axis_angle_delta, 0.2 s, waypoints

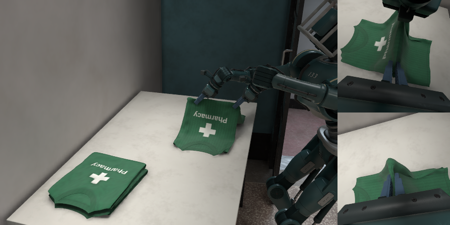R 611 -167 960, 63 -13 -76, -20 -98 0, 8. L 414 -128 959, 63 -14 -76, -21 -98 1, 9. Base. Camera 624 1528 1658, 7 -91 -41, -100 -8 -1

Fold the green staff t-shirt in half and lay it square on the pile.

right position: 0.0 0.0 0.6; gripper: 0.5
left position: 0.0 0.0 0.6; gripper: 0.8
base: 0.0 0.0 0.0
